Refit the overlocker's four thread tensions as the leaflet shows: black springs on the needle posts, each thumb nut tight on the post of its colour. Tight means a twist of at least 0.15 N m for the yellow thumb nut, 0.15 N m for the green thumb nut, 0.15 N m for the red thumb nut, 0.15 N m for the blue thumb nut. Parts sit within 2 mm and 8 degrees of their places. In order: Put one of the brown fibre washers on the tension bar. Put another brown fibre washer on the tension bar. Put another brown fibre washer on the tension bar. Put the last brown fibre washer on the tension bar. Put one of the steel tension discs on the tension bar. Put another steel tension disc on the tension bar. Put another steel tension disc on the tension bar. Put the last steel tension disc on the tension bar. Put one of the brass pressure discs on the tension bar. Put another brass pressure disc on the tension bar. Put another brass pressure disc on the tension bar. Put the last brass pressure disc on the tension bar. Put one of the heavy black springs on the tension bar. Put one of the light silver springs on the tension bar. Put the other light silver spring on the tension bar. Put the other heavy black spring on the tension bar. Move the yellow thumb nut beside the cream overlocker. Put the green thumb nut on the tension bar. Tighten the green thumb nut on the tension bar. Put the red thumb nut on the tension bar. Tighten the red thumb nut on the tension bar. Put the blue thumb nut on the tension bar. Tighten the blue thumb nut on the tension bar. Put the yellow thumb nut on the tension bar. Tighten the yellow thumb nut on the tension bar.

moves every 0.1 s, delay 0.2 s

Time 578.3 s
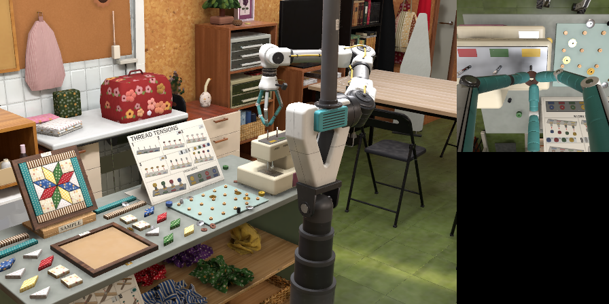C518 R545652831500600500404500472011t500488698i510505699m491507698e636582829

R500505499
R501508499
R501507499
R501506499
R500505499
R500506499
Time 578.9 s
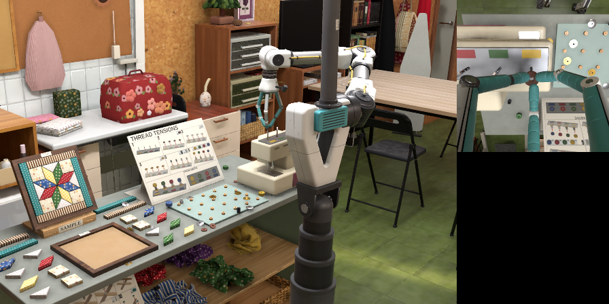C518 R545654831500600500404500472011t500488698i510505699m491507698e637583829

R499506498
R500506498
R500506498
R500506498
R500506498
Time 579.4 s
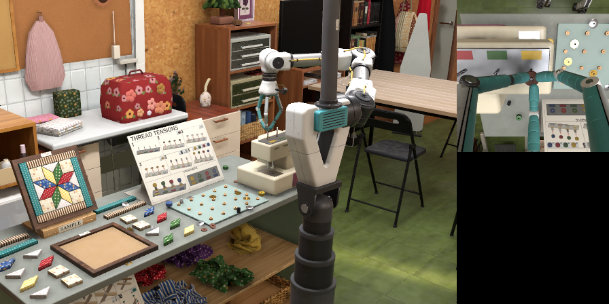C518 R545657831500600500404500472011t500488698i510505699m491507698e637585830

R499505498
R499505498
hold
hold
hold
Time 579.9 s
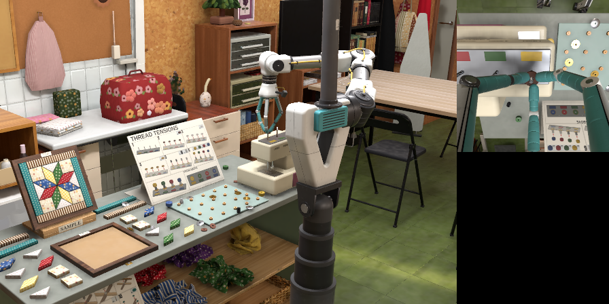C518 R545660831500600500404500472011t500488698i510505699m491507698e637586830

hold
R500506498
R500513498e501505501
R500517498e502506501
R500515499e503506501
R500511499e502506501
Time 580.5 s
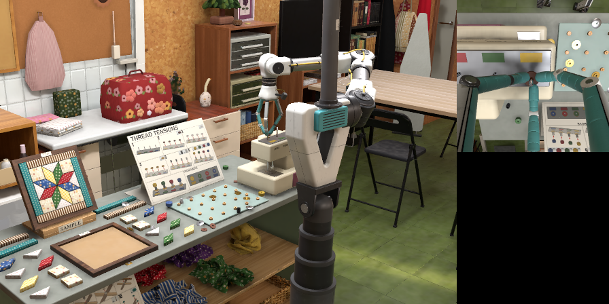C518 R545663831500600500404500472011t500488699i510505699m491507698e637587830

R500508499e502506501
Re502502500
hold
hold
hold
